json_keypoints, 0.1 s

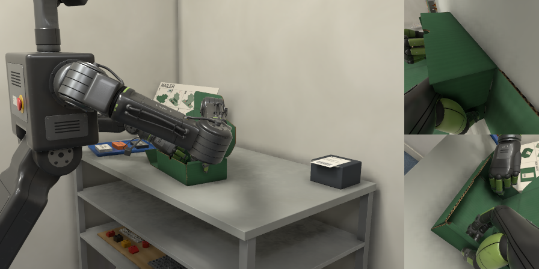R 461 -90 49, 12 -16 -98, 7 99 -15, 11, tips 15 35 123, 23 61 124, 6 61 123, -10 42 58, -22 41 53. L 514 122 26, 82 2 -58, 4 100 9, 0, tips 13 -39 123, 20 -51 124, 5 -50 124, -10 -42 56, -22 -42 51. Base. Camera -295 -1203 442, 55 81 -20, 83 -56 0
{"right": {"points": [445.9, -71.0, 166.5, 459.8, -105.3, 51.3, 461.8, -74.7, 46.6], "thumb": [15.3, 34.8, 123.1], "index": [22.8, 60.8, 123.8], "middle": [5.5, 60.8, 122.6], "ring": [-9.8, 42.4, 57.9], "little": [-21.9, 40.6, 52.7]}, "left": {"points": [416.3, 119.9, 95.3, 514.6, 132.0, 26.8, 513.8, 112.1, 25.0], "thumb": [12.6, -38.7, 123.4], "index": [20.5, -51.5, 124.0], "middle": [5.1, -49.9, 123.6], "ring": [-10.2, -42.5, 55.9], "little": [-21.8, -41.9, 51.0]}, "base": [0.0, 0.0, 0.000]}

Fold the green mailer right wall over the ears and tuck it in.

{"right": {"points": [450.4, -81.4, 160.4, 460.3, -101.0, 42.0, 461.5, -81.1, 40.5], "thumb": [16.3, 49.3, 117.6], "index": [22.8, 56.3, 122.3], "middle": [5.5, 57.8, 122.1], "ring": [-9.9, 43.4, 56.1], "little": [-21.7, 41.1, 52.2]}, "left": {"points": [416.2, 121.9, 83.3, 514.3, 134.2, 14.5, 513.5, 114.3, 12.7], "thumb": [19.0, -68.6, 108.7], "index": [19.9, -38.9, 117.5], "middle": [5.0, -36.6, 116.3], "ring": [-10.6, -42.0, 55.8], "little": [-21.3, -41.9, 50.9]}}
